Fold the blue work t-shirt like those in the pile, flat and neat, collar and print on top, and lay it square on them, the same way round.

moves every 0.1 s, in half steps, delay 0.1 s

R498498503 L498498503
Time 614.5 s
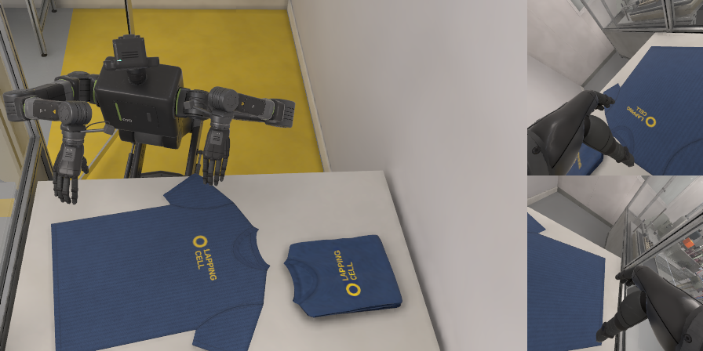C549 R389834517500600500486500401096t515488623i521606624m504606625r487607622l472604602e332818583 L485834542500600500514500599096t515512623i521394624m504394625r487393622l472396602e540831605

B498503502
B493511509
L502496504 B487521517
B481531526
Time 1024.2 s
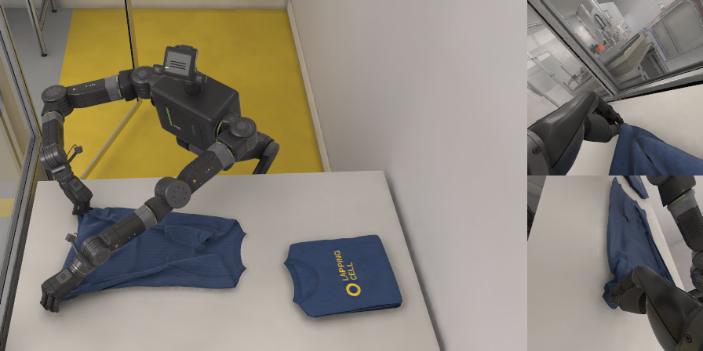C549 R371911553487599491587507452000t513550623i522547625m504547625r487547622l472548609e338867642 L367906457469590469564544563000t513461625i522449626m504449626r487453622l472451609e455866540

hold
hold
Lt503486495i498507497m500502498r500496500l499497501
Lt502502499i499491502m500490500r499486501l498486502
Lt502517499i499480500m500476501r500477501l499479501
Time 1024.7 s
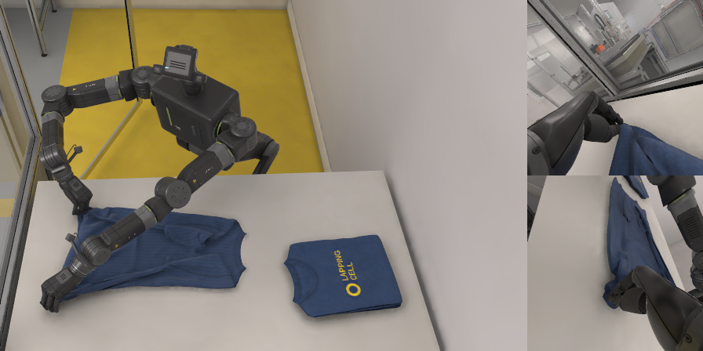C549 R371911553487599491587507452000t513551623i521547625m502547625r487547622l472548609e338867642 L367906457469590469564544563000t513461625i521449626m504449626r487450622l472449610e455866540

Lt502520500i500477500m500481501r500478500l501479499
Lt500517500m500488499r501486499l501488499
Lt500507500i500492499m500495499l501492499
Lm500497499
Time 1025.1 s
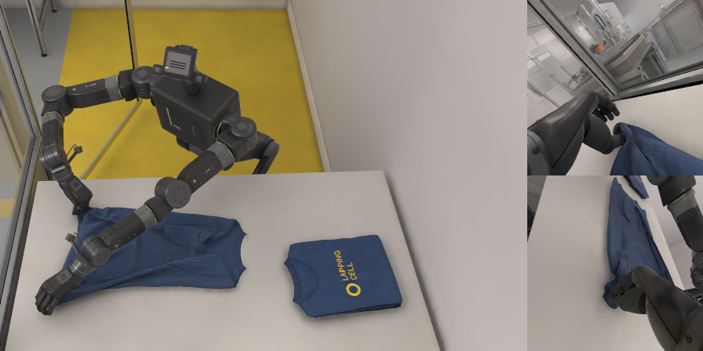C549 R371911553487599491587507452000t513551623i521547625m502547625r487547622l472548609e338867642 L367906457469590469564544563037t515480624i521427626m504428626r487426622l472426610e455866540

hold
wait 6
L506494502
L506488502
L509480501500502503500
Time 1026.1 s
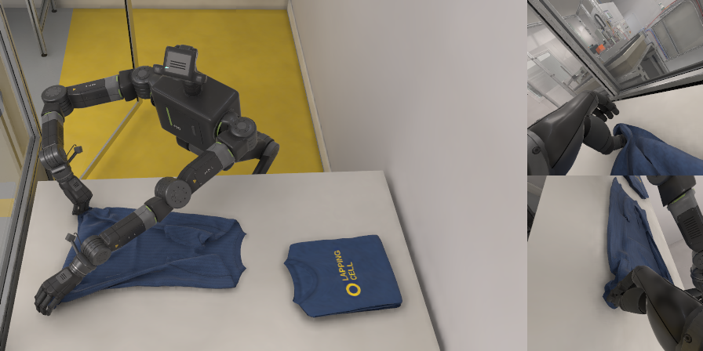C549 R371911553487599491587507452000t513551623i521547625m502547625r487547622l472548609e338867642 L367905457469590469564544563040t515481624i521425626m504426625r488425622l472423609e455866540

R502504501 L511476505
L513474509e542530473
L514470515500502500500e540518472
L516464519501504498500
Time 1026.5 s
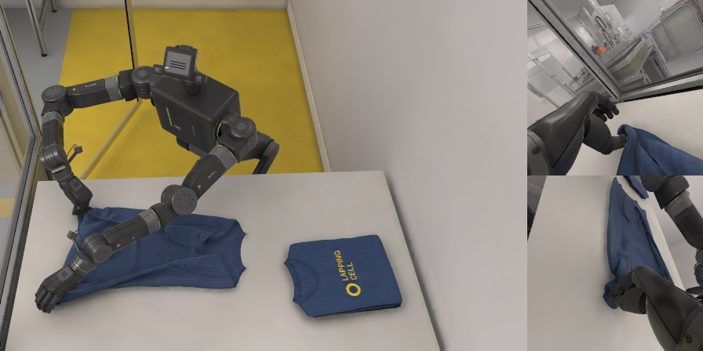C549 R371911553487599491587507452000t513551623i521547625m502547625r487547622l472548609e338867642 L368901458468589469564545562040t515481624i521425626m504425625r488425622l472423609e461872536

L519454518503504500500
L523454519504504498500
L525458520504504498500
L528468523504506495500
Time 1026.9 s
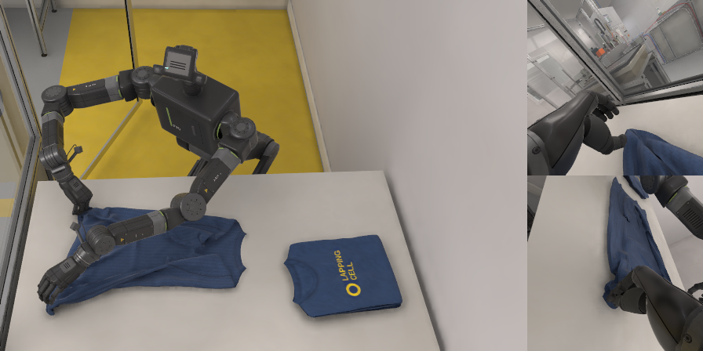C549 R371911553487599491587507452000t513551623i521547625m502547625r487547622l472548609e338867642 L371894461468590471566543561040t515481624i521425626m504425625r488425622l472423609e468874532

L534478525505508494500
L541484525505508494500
L544486524505508494500
L546486526506510492500
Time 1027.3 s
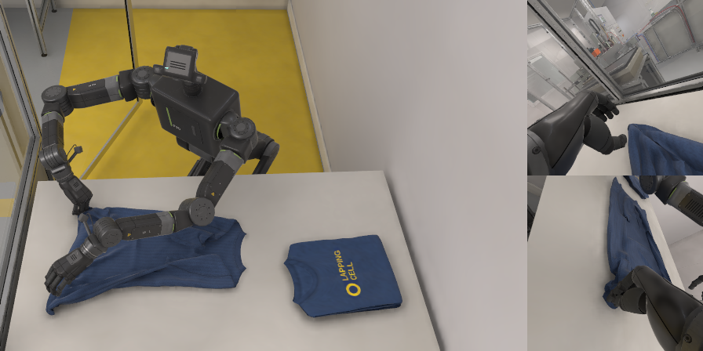C549 R371911553487599491587507452000t513551623i521547625m502547625r487547622l472548609e338867642 L377889466470592474570539559040t515481624i521425626m504425625r488425622l472423609e476876528

L548486525506510492500
L553488526506510492500
L556490525505508494500
L558490525505508494500
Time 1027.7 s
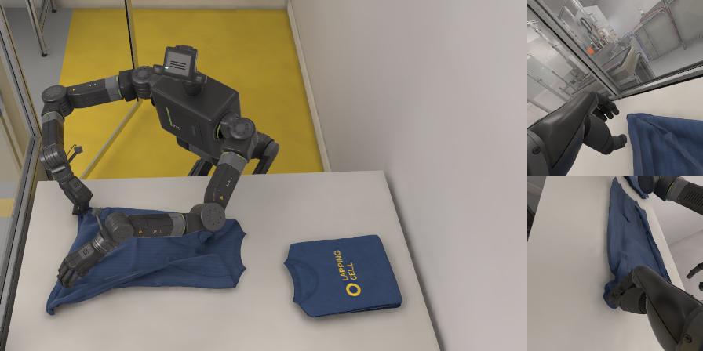C549 R371911553487599491587507452000t513551623i521547625m502547625r487547622l472548609e338867642 L387887471473594479576534556040t515481624i521425626m504425625r488425622l472423609e485878526

L563490526507508493500
L566490525507510493500
L566492525506510492500
L568494525506508492500
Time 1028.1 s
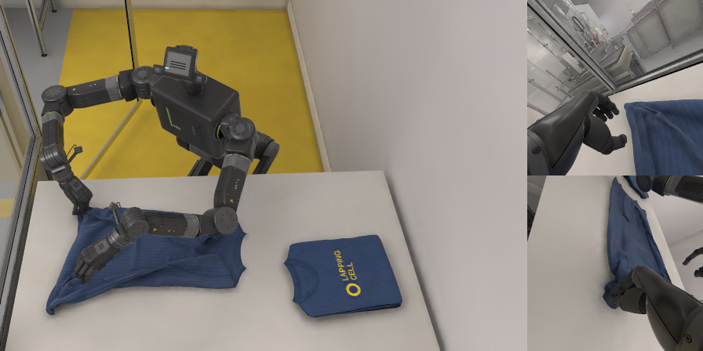C549 R371911553487599491587507452000t513551623i521547625m502547625r487547622l472548609e338867642 L399885476476596484580528553040t515481624i521425626m504425625r488425622l472423609e495880523

L573494526505508494500
L577494524505508494500
L581496524506510492500
L584494524506510492500
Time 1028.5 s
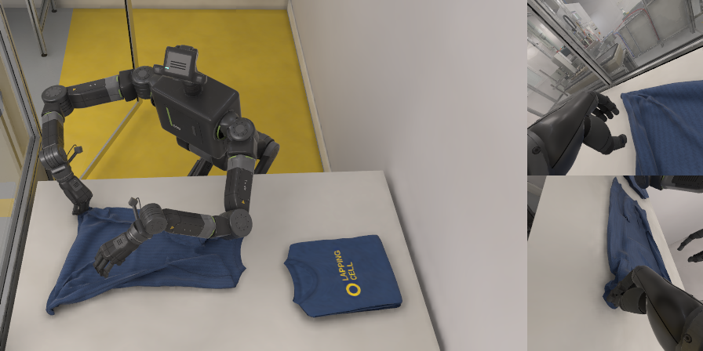C549 R371911553487599491587507452000t513551623i521547625m502547625r487547622l472548609e338867642 L414885482480597488584523549040t515481624i521425626m504425625r488425622l472423609e507882523

L586496525506508492500
L574496521505506494500
L555498515505506496500
L531498508
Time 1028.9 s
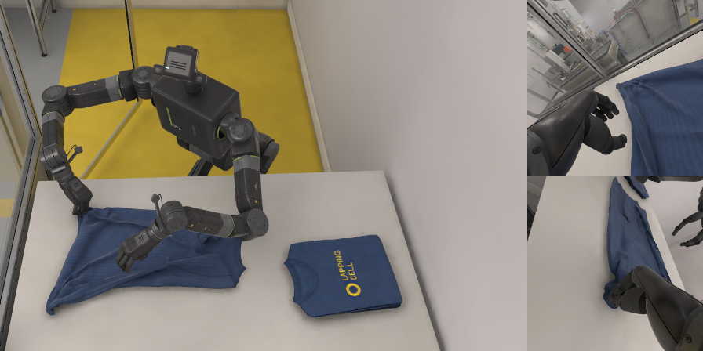C549 R371911553487599491587507452000t513551623i521547625m502547625r487547622l472548609e338867642 L430884486485599492588517544040t515481624i521425626m504425625r488425622l472423609e520882523

R499506502 L512498504
L503498502
hold
hold
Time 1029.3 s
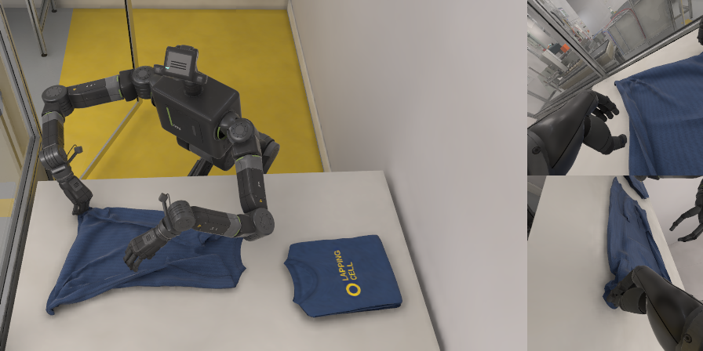C549 R371911553487599491587507452000t513551623i521547625m502547625r487547622l472548609e338867642 L434884487485599494589516543040t515481624i521425626m504425625r488425622l472423609e524882524

hold
hold
L498498499
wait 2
L499498502
R502504501
hold
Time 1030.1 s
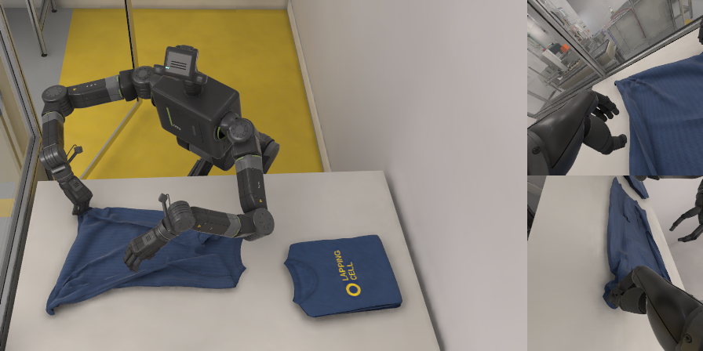C549 R371911553487599491587507452000t513551623i521547625m502547625r487547622l472548609e338867642 L434884487485599494589516543040t515481624i521425626m504425625r488425622l472423609e524882524

hold
Le516476495
Le530454492
L502498501e536444491
L500498503500500500500e532444493
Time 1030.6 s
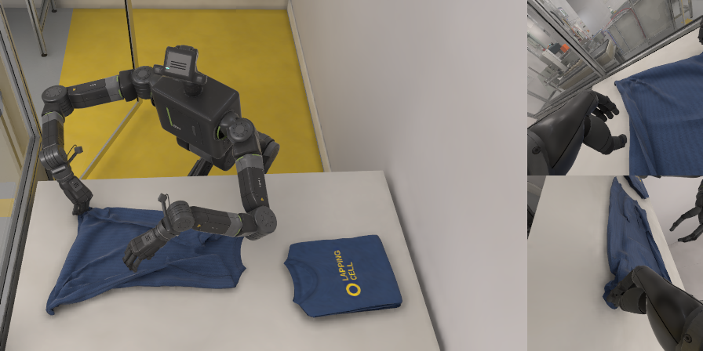C549 R371911553487599491587507452000t513551623i521547625m502547625r487547622l472548609e338867642 L434884487486599494589516543040t515481624i521425626m504425625r488425622l472423609e526878523

Le528446496
R499506502 Le524446498
Le521448498
R500504503 Le518448498
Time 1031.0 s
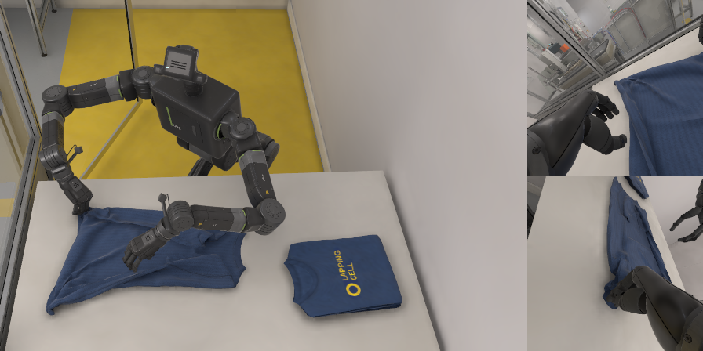C549 R371911553487599491587507452000t513551623i521547625m502547625r487547622l472548609e338867642 L434884487486599494589516543040t515481624i521425626m504425625r488425622l472423609e532867522

Le513450499
Le512450501
Le510450503
Le508450503
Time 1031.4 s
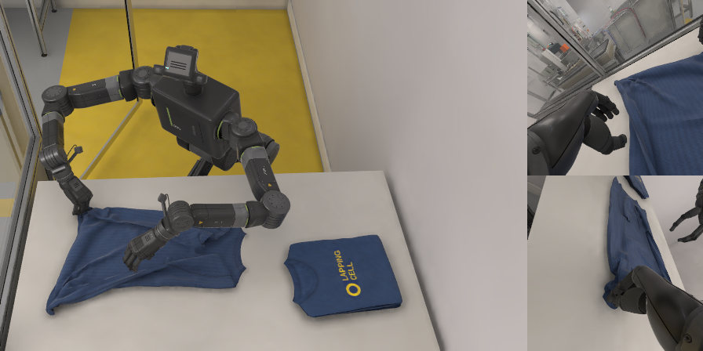C549 R371911553487599491587507452000t513551623i521547625m502547625r487547622l472548609e338867642 L434884487486599494589516543040t515481624i521425626m504425625r488425622l472423609e536857522

R499506502 Le506450505
Le504452505
R500504503
hold
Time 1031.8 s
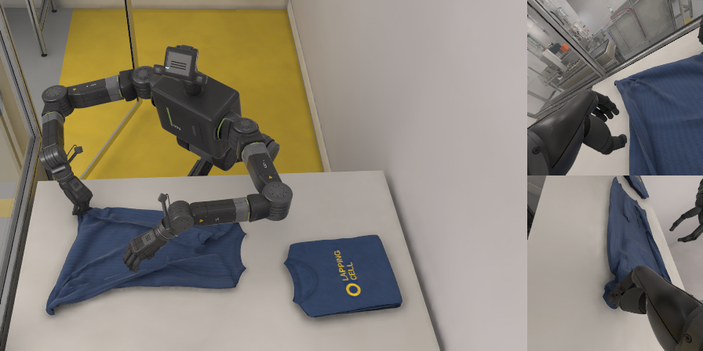C549 R371911553487599491587507452000t513551623i521547625m502547625r487547622l472548609e338867642 L434884487486599494589516543040t515481624i521425626m504425625r488425622l472423609e537847523

R499506502
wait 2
R500504503
L503498502t500494500i500505500m500504500r500505500l500504500
L509498504i500506500m500510500l500509500e509492504
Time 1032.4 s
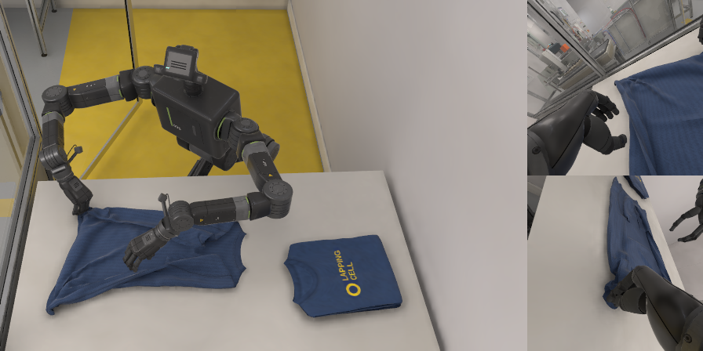C549 R371911553487599491587507452000t513551623i521547625m502547625r487547622l472548609e338867642 L434884487486599494589516543040t515481624i521425626m504425625r488425622l472423609e537846523

R499506502 L520498510501502498500t500494500i500506500m500505500r500505500l500506500
L529498514501504498500t500495500i500506500m500505500r500505500l500505500
R500504503 L538498515500504497500t500499500i500502500m500501500r500505500l500503500
L546498521500506497500t501491497i500506498m500504499
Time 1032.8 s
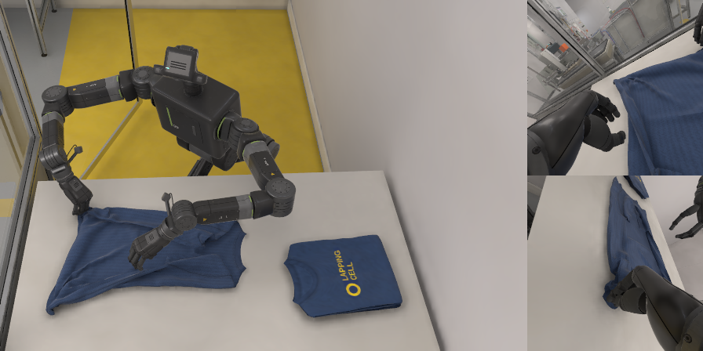C549 R371911553487599491587507452000t513551623i521547625m502547625r487547622l472548609e338867642 L437885488486599494589515542026t515474625i521433626m504433625r488432622l472430609e540845524

L554498524501506496500t500499500i500502500m500501500
L565502530502508494500t500492498i500505499m500502499
L570502533502508494500t501488496i500507498m500503499
L574504534504508495500t500502500i500499500m500499500
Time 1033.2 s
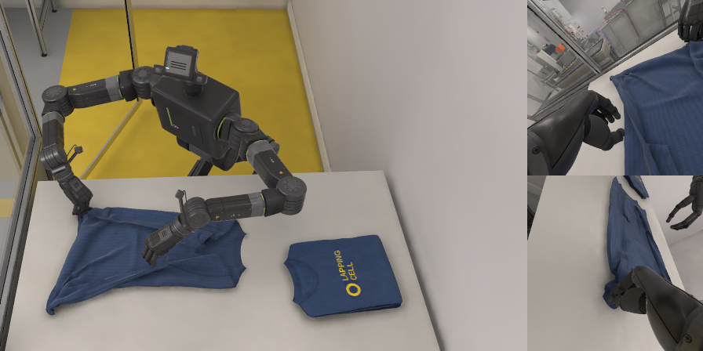C549 R371911553487599491587507452000t513551623i521547625m502547625r487547622l472548609e338867642 L448885493489599495591513538017t516469624i521437625m504435625r488435622l472433609e550847529

L574504534504508495500t499507502m500499501
L573506536502510494500
R499506502 L570506536502510494500
L571508534502510494500
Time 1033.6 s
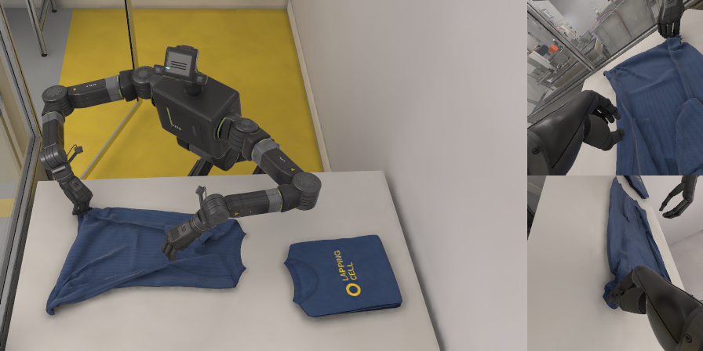C549 R371911553487599491587507452000t513551623i521547625m502547625r487547622l472548609e338867642 L463886499491600497594509533018t515470624i521437625m504435625r488435622l472433609e562850536

L570508533502508494500
L569510535502508494500
L567512536502508494500
L567512536504508495500
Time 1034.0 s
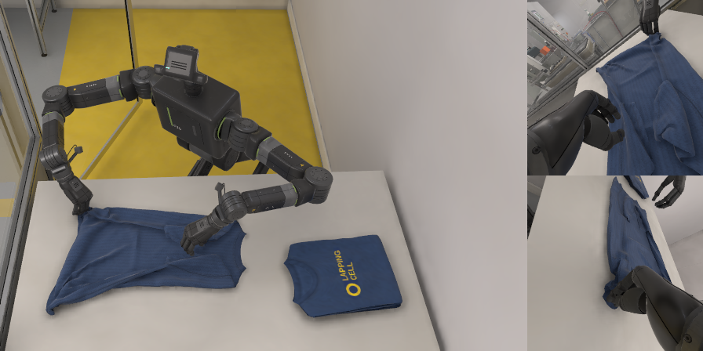C549 R371911553487599491587507452000t513551623i521547625m502547625r487547622l472548609e338867642 L477888506495600498596505528019t515470624i521436625m504436625r488435622l472433609e572853546

L569516535502508497500
L567522536501506496500
L561526535501504496500e537518559
L554528532501504496500e528520553
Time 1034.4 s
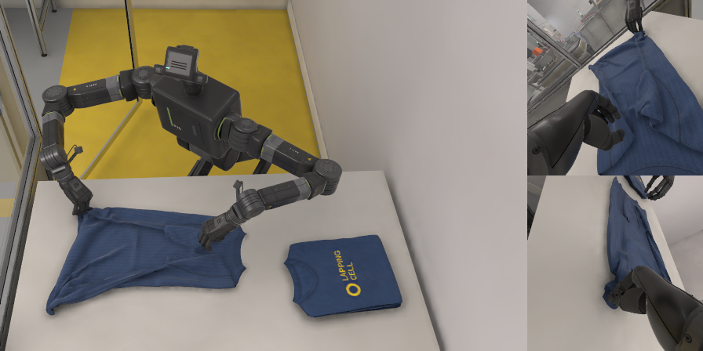C549 R371911553487599491587507452000t513551623i521547625m502547625r487547622l472548609e338867642 L491892513497600499597503523019t515470624i521436625m504436625r488435622l472433609e580856558

L541530525502504497500
L527530517502504497500
L517530510
L508530506
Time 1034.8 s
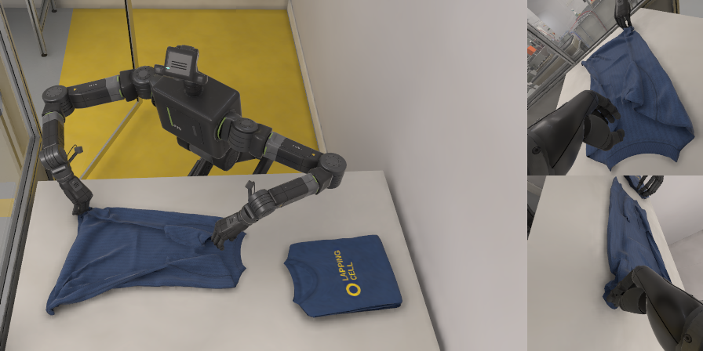C549 R371911553487599491587507452000t513551623i521547625m502547625r487547622l472548609e338867642 L500898518500600500598500520019t515470624i521436625m504436625r488435622l472433609e585859567

L505530504
L500528503
L500526503
L499522502
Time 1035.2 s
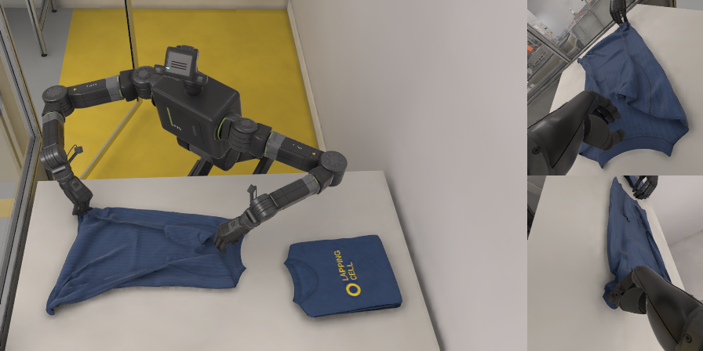C549 R371911553487599491587507452000t513551623i521547625m502547625r487547622l472548609e338867642 L502904519500600500598500520019t515470624i521436625m504436625r488435622l472433609e586859569

L499514502
hold
hold
hold
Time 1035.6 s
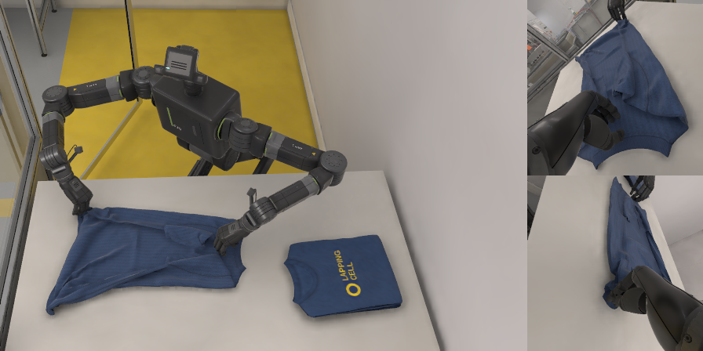C549 R371911553487599491587507452000t513551623i521547625m502547625r487547622l472548609e338867642 L502908519500600500598500520019t515470624i521436625m504436625r488435622l472433609e586858569

hold
L499500502
L499502502
L499504502
hold
L500502500
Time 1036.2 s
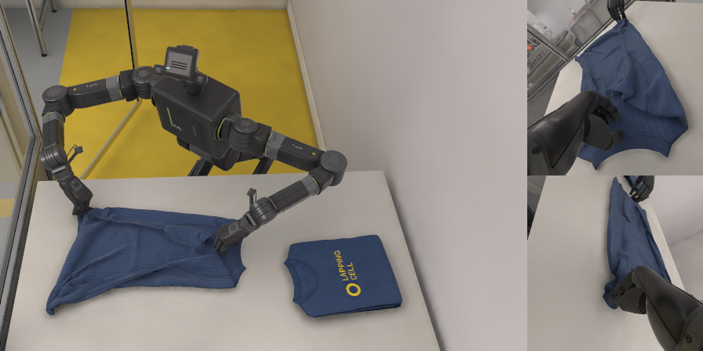C549 R371911553487599491587507452000t513551623i521547625m502547625r487547622l472548609e338867642 L502908519500600500598500520019t515470624i521436625m504436625r488435622l472433609e586858569

L498502499
L497502500
L499502502
L499502502
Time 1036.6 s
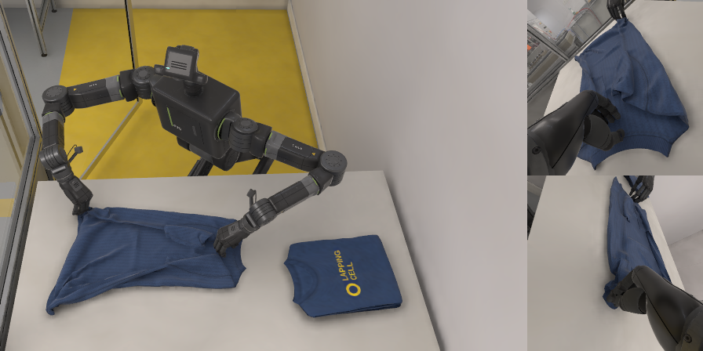C549 R371911553487599491587507452000t513551623i521547625m502547625r487547622l472548609e338867642 L502909519500600500598500520019t515470624i521436625m504436625r488435622l472433609e586858569

L499502502
L499502502
L499502502
L502502501
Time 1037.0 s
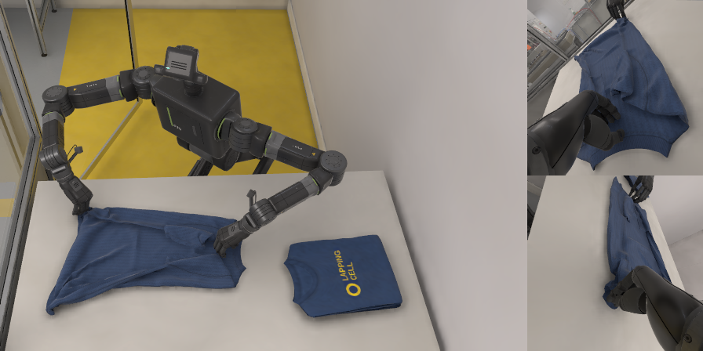C549 R371911553487599491587507452000t513551623i521547625m502547625r487547622l472548609e338867642 L502910519500600500598500520019t515470624i521436625m504436625r488435622l472433609e586858569

L504502501
L509502501
L512502501
L516502502500498500500
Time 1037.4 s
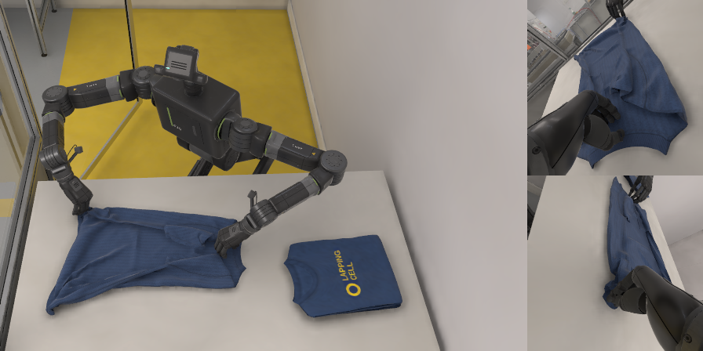C549 R371911553487599491587507452000t513551623i521547625m502547625r487547622l472548609e338867642 L503911519500600500598500520019t515470624i521436625m504436625r488435622l472433609e586858570

L519502501
L520502500500496500500
L520502500
L522504501498496499500
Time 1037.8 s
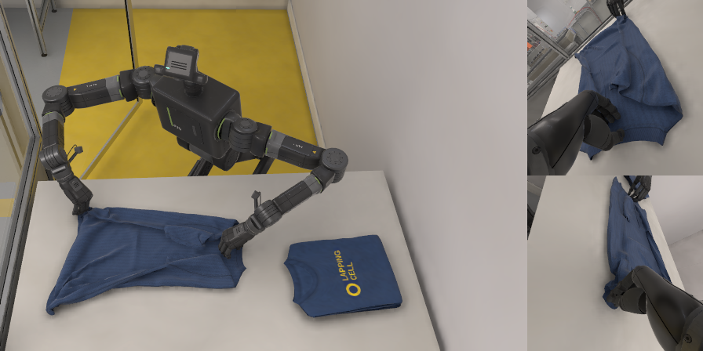C549 R371911553487599491587507452000t513551623i521547625m502547625r487547622l472548609e338867642 L506911519500600500598500521019t515470624i521436625m504436625r488435622l472433609e587858573

L522502501
L524502500
L523502499501498498500t500501501i500500501
L523502499501496498500m501500500
